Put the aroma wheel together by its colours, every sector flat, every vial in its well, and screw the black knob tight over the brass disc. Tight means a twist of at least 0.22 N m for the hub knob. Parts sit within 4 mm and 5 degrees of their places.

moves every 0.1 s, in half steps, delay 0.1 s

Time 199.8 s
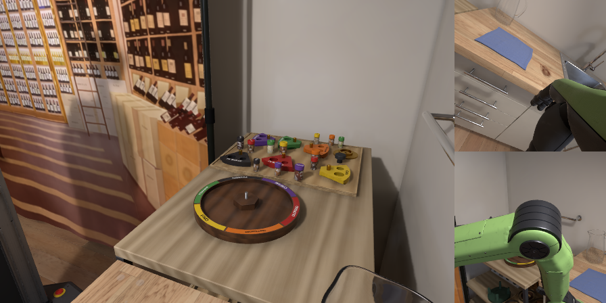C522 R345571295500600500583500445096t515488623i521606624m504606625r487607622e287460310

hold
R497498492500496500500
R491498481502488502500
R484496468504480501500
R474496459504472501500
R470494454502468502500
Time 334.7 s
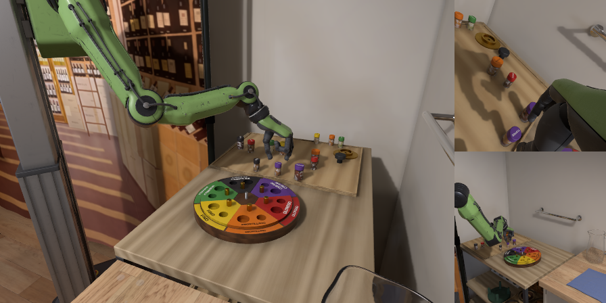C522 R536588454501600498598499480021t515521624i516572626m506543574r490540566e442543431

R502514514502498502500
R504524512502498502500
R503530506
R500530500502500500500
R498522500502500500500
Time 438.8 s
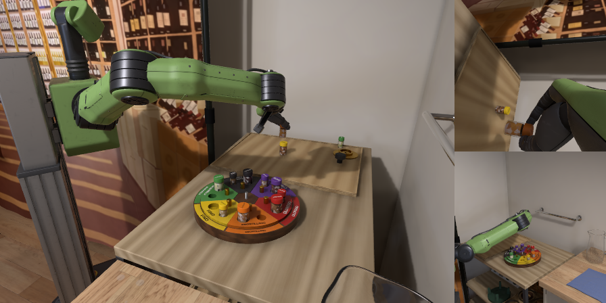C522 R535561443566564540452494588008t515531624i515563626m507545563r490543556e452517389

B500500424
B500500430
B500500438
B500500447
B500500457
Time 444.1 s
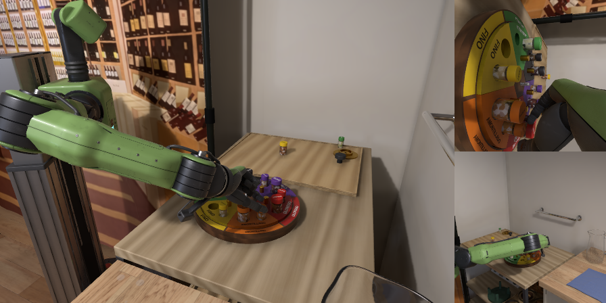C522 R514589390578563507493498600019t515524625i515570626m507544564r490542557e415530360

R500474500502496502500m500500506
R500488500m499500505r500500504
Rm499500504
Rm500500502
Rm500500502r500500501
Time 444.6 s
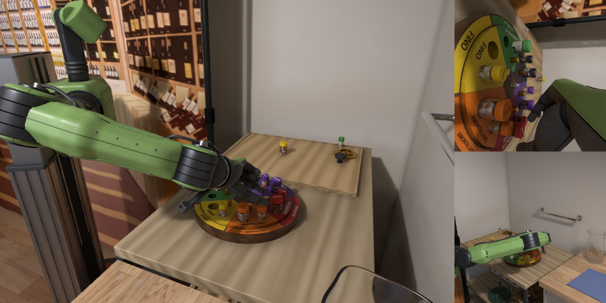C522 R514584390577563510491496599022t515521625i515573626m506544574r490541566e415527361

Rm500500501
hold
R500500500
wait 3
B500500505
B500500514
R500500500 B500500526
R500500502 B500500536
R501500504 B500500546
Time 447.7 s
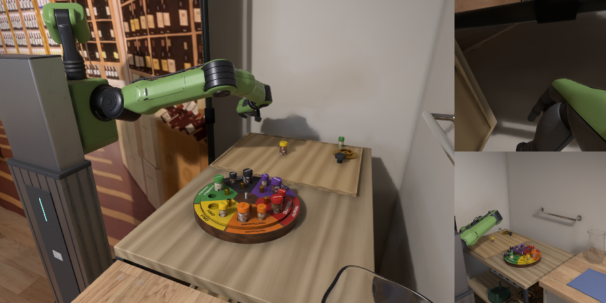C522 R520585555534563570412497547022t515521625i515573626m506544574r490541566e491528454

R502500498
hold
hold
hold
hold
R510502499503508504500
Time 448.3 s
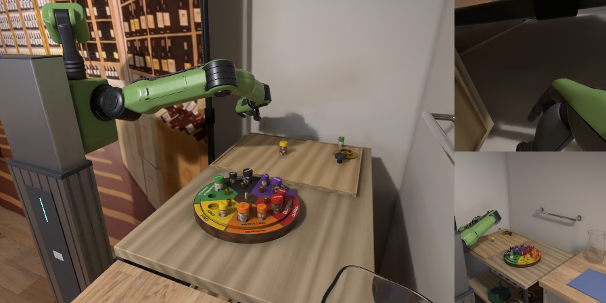C522 R520585557533563570411496545022t515521625i515573626m506544574r490541566e491528457

R522504497503518508500
R534506495506526513500
R540506495508530515500
R544506494510534517500
R544506494510534517500
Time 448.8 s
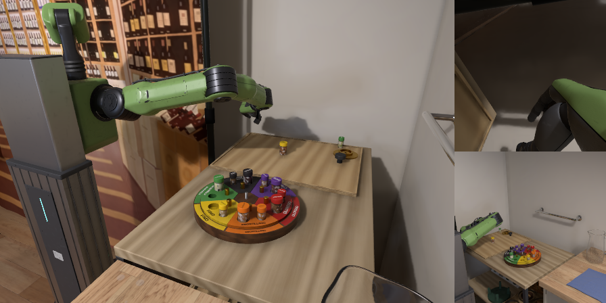C522 R526586556539564567420488559022t515521625i515573626m506544574r490541566e492532454

R543506492510534517500
R543506492510534517500
R543504492510534517500
R541504490513534518500
R541504488513534518500
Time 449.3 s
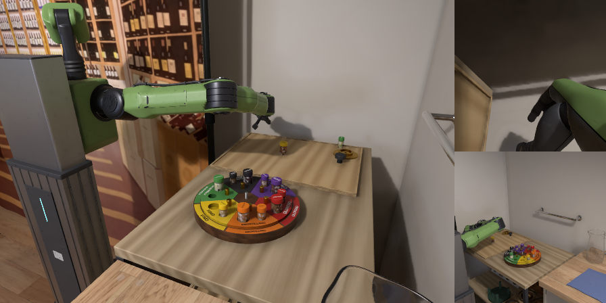C522 R538587554548565559444471578022t515521625i515573626m506544574r490541566e492540450

R541504488512532517500
R541502488512532517500
R541504487515532518500
R541504487515532518500
R540504485516532516500
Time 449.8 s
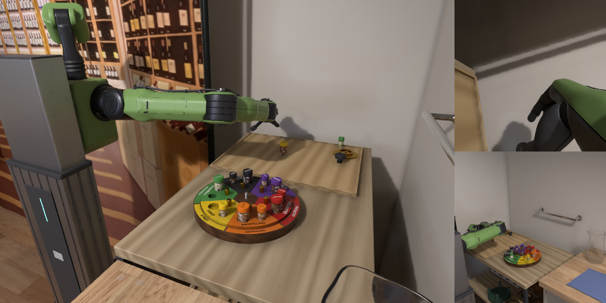C522 R549588550553567552475454585022t515521625i515573626m506544574r490541566e491548447

R538502485516532516500
R538502485517532518500
R536502483517530518500
R536502481519530518500
R536500481518530516500
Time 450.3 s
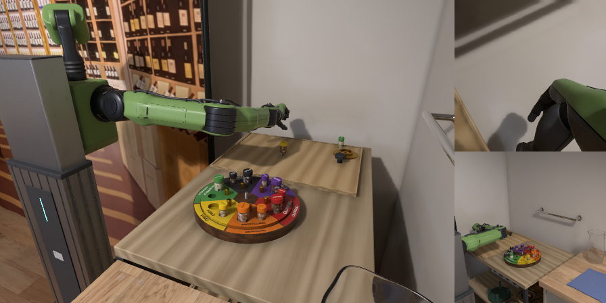C522 R559589546556569546507441580022t515521625i515573626m506544574r490541566e491556445

R534502479518530516500
R534502479518530516500
R534500479520530515500
R533502477520530515500
R531502478520530517500
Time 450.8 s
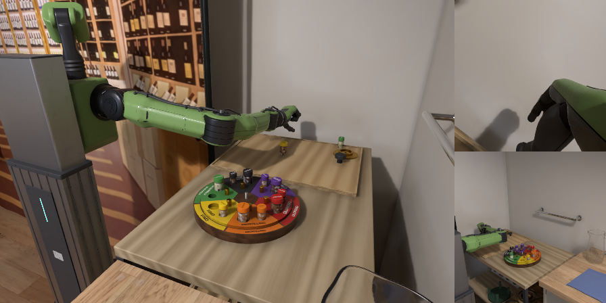C522 R568590540558570542536432564022t515521625i515573626m506544574r490541566e490563445

R529500478522530515500
R529500478522530515500
R529500476522528515500
R529500476522528515500
R529500474522528513500
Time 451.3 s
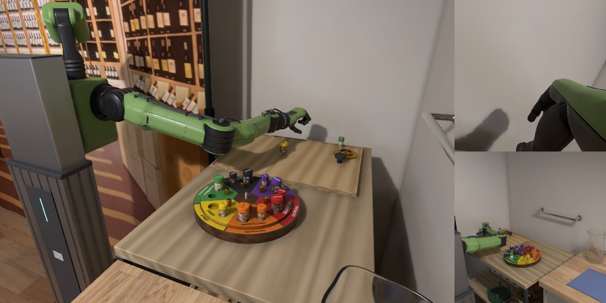C522 R576590534558570541559429538022t515521625i515573626m506544574r490541566e489569447

R527500474524530513500
R525500474524528513500
R525500474524528513500
R525500474524528513500
R523500475524528513500
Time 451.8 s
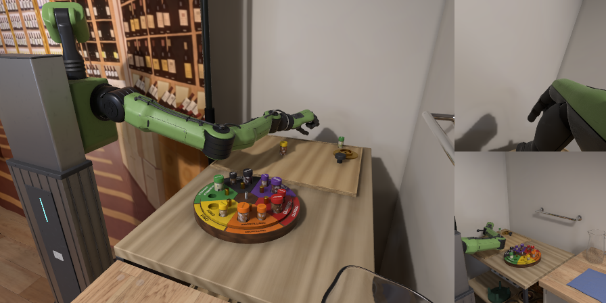C522 R583590528559569541574433506022t515521625i515573626m506544574r490541566e488574449

R523498473524528513500
R523496473526528511500
R520498471526528511500
R518498471524530511500
R518496471524530511500
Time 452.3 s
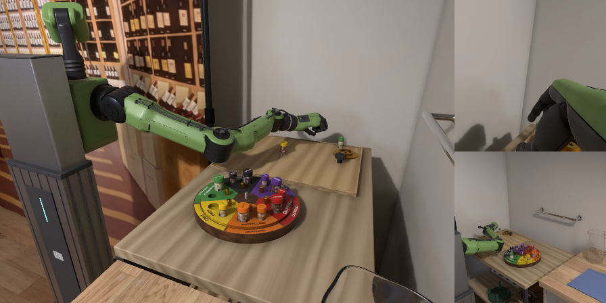C522 R589590521561567541579444473022t515521625i515573626m506544574r490541566e488578454

R516498472526528511500
R516498472526528511500
R514498472523528509500
R513498476521524509500
R509498479517520506500
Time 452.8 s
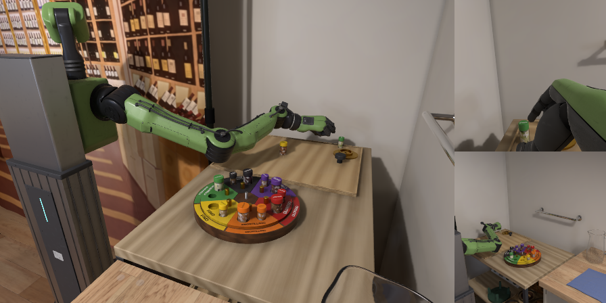C522 R593590514565565540573462443022t515521625i515573626m506544574r490541566e489580460

R506498483515516504500
R504498487510512503500
hold
R500500498
R500500498500502500500
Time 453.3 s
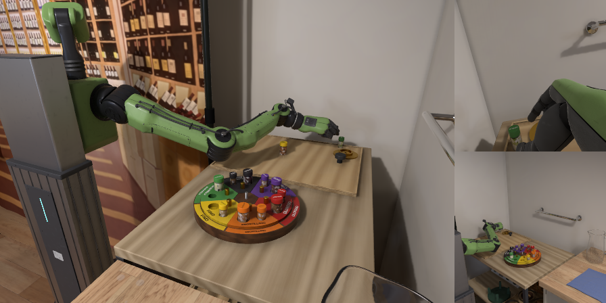C522 R595590510567563539567472431022t515521625i515573626m506544574r490541566e489581462

hold
hold
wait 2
R498498502
hold
hold
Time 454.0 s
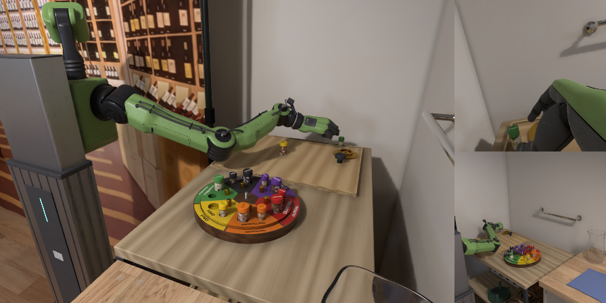C522 R595590510567563539566472431022t515521625i515573626m506544574r490541566e489581462

hold
R503500496504504501500
R505500489510510503500
R506498485515516506500
R506498481515518506500
R506498483515518506500
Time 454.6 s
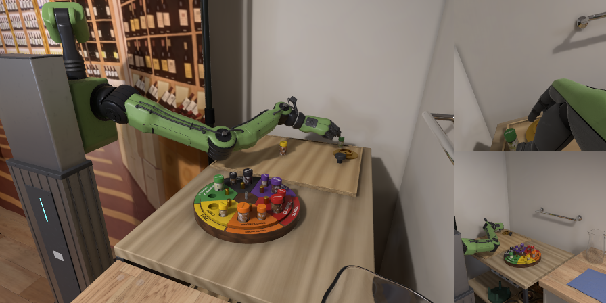C522 R596589508568562538561479424022t515521625i515573626m506544574r490541566e490580464

R504500483513516504500
R502498488510512503500
R501500492506508503500
R501500496504504501500
hold
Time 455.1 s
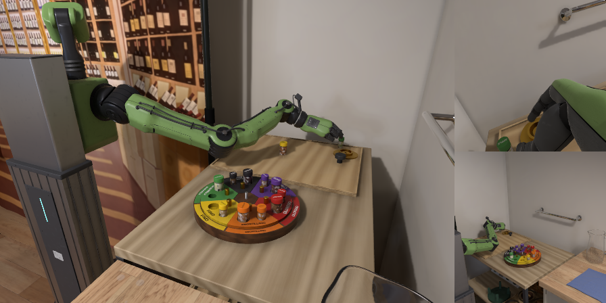C522 R598590504570561537553489416022t515521625i515573626m506544574r490541566e490580467

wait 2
R498498500
R498496500
R500494500
R500494500
hold
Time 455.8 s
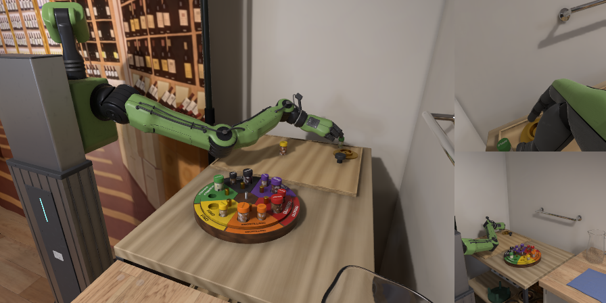C522 R598589504571561537553489416022t515521625i515573626m506544574r490541566e490580467

hold
R509500507502496502500
R520500515504492503500
R529502524505488505500
R536504527507486505500
R538506529509486505500
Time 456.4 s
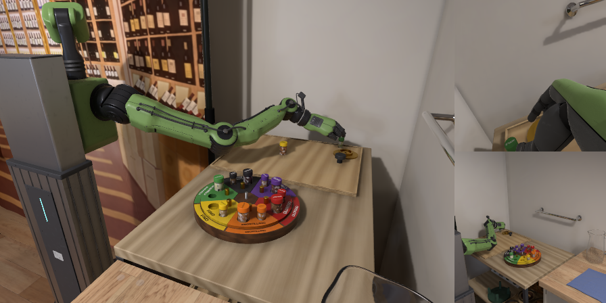C522 R601589507567561541557492418022t515521625i515573626m506544574r490541566e491579472

R534512528509488507500
R520522517507492505500
R507530507
R500528500
R498522498
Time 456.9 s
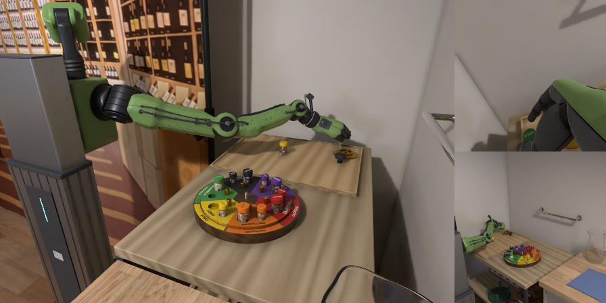C522 R608593513561561550564499423022t515521625i515573626m506544574r490541566e493574484

R498512500500500500500
hold
hold
hold
Rt500506500i500494500
hold
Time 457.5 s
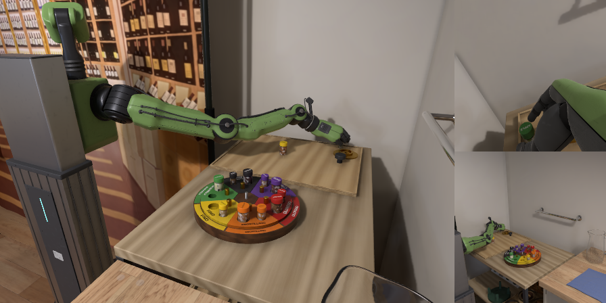C522 R608596513561561550564500423022t515521625i515572626m506544574r490541566e492575484

Rt500505500i500493500
Rt500505500i500493500
Rt500505500i500493500
Rt499505500i500493500
Rt500502499i501495498
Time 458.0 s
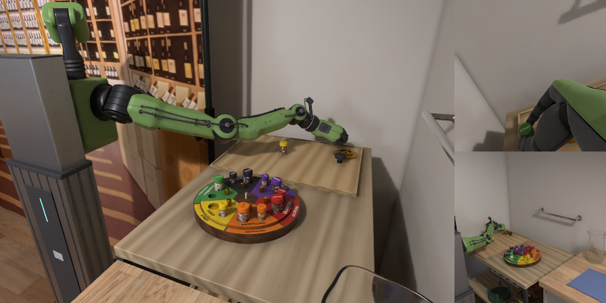C522 R608596513561561550564500423009t515529625i515563626m506544574r490541566e492575484

Rt500507498i501492497m500500498r500500498
Rt501511497i502489496m500500497r500500497
Rt501512497i501491497m500500497r500500497
Ri501490497m500500497r500500497
Rm500500497r500500497
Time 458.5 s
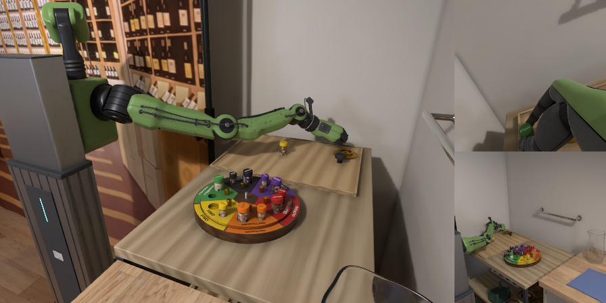C522 R608596513561561550564500423009t515529625i515561625m506544571r490541563e492575484

R500486500m500500497r500500497
R500462500
R500434500m500500497r500501497
R498414500500500500500
R498408500
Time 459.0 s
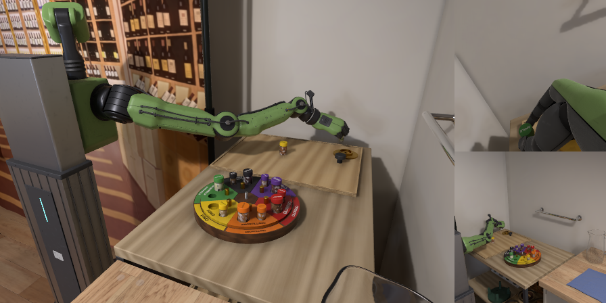C522 R608587513561562550564499423009t515529625i515561625m506544567r490541558e493572484

R498416498m500500497r500501498
R500434500502498500500
R500450500
R500470500500498500500
R500486500
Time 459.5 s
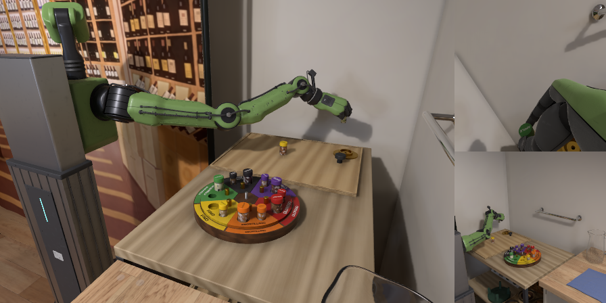C522 R607570513560561551565500424009t515529625i515561625m506544564r490542556e495565485

hold
hold
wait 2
R500494502e500494500
R500484502e500484500
R500472500e500474500
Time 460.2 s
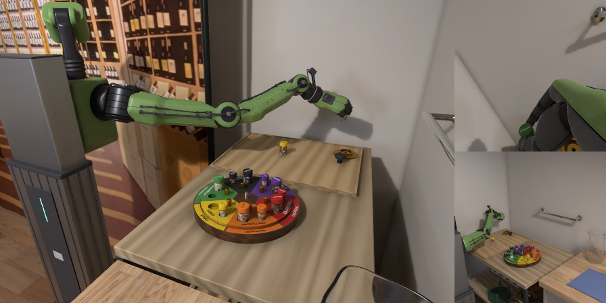C522 R608569513560561551565500424009t515529625i515561625m506544564r490542556e495563485

R498464500e500466500
R500452500e500456500
R500444500e500450500
R500440500e500448500
R500444500e500450500
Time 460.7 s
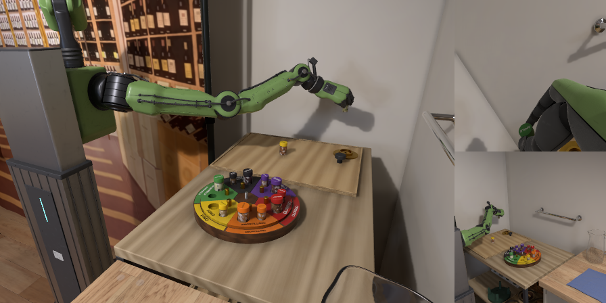C522 R608558513560561552565500424009t515529625i515561625m506544564r490542556e495553485

R500448500e500452500
R500452500e500452500
R500452502e500454500
R500452502e500454500
R500452502e500454500
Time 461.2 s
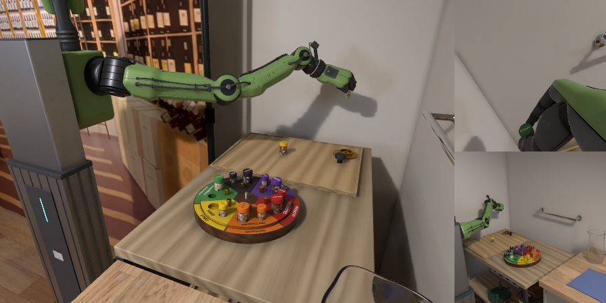C522 R607545512560561552565500424009t515529625i515561625m506544564r490542556e495540485

R500450500e500452500
R500452500e500452500
R500450500e500452500
R500452502e500454500
R500450502e500452500
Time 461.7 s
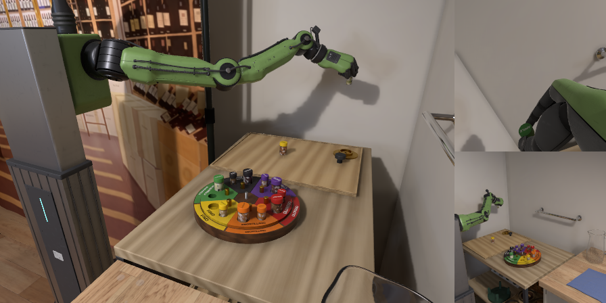C522 R607533512560561552565500424009t515529625i515561625m506544564r490542556e495528485

R500452502e500454500
R500450500e500452500
R500452500e500454500
R500456500e500454500
R500464500e500460500
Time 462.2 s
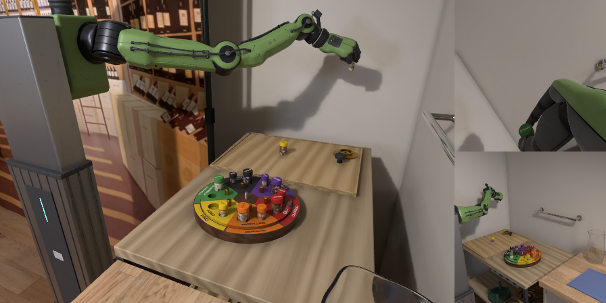C522 R607520513560561552565500424009t515529625i515561625m506544564r490542556e495515485

R500474502e500472500
R500488502
hold
R500498500
hold
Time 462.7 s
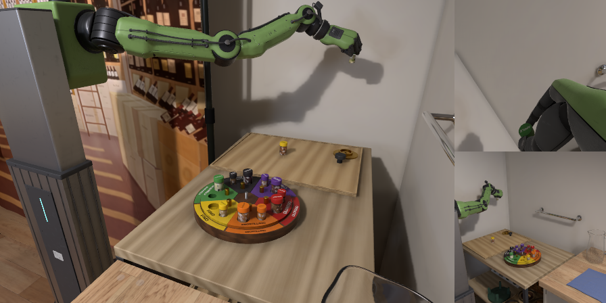C522 R608515513560561552565500424009t515529625i515561625m506544564r490542556e495509485

hold
hold
B500500498
B500500491
B500500480
